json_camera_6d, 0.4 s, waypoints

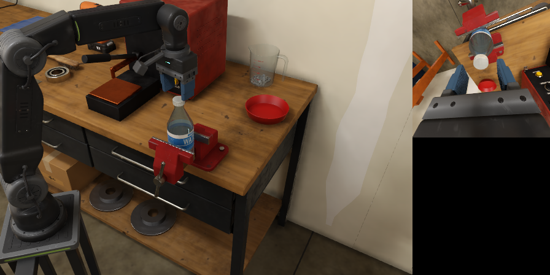R -73 -125 933, 1 78 62, -75 -41 52, 58. Camera 767, 0 -78 -62
{"arm": {"position": [-0.073, -0.125, 0.933], "rotation": [-0.658, 0.472, -0.586, -0.753, -0.406, 0.518], "gripper": 0.058}}

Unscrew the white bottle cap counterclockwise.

{"arm": {"position": [-0.074, -0.107, 0.945], "rotation": [-0.658, 0.473, -0.586, -0.753, -0.407, 0.517], "gripper": 0.043}}
